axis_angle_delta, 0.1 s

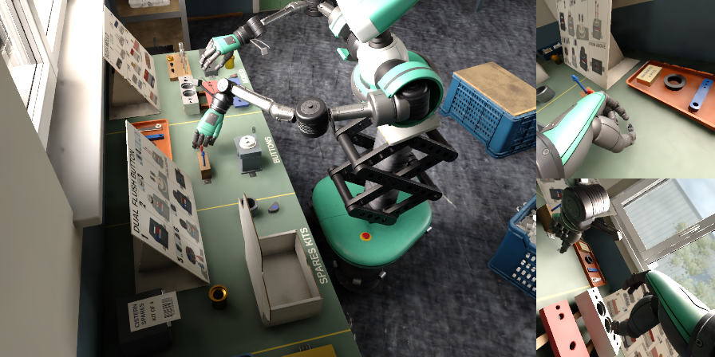R 618 -293 169, 60 -9 -79, 70 52 48, 61, tips 15 9 124, 24 85 126, 6 84 125, -10 40 66, -21 39 59. L 716 -44 27, 33 -19 -93, -50 -87 0, 13, tips 15 -27 124, 15 -67 125, 6 -44 74, -10 -40 66, -21 -39 59. Base. Camera 776 1194 1047, -18 -69 -70, -97 24 0

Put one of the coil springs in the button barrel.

right position: 0.0 0.0 0.0; gripper: 6.0; thumb: 0.0 0.0 0.0; index: -0.1 0.1 -0.1; middle: 0.0 0.1 0.0; ring: 0.0 0.0 0.0; little: 0.0 0.0 0.0
left position: 0.1 0.1 0.0; gripper: 1.1; thumb: 0.0 -0.4 0.0; index: 0.0 0.3 -0.1; middle: -0.1 0.0 0.0; ring: -0.1 0.0 0.0; little: 0.1 0.0 0.0
base: 0.0 0.0 0.0
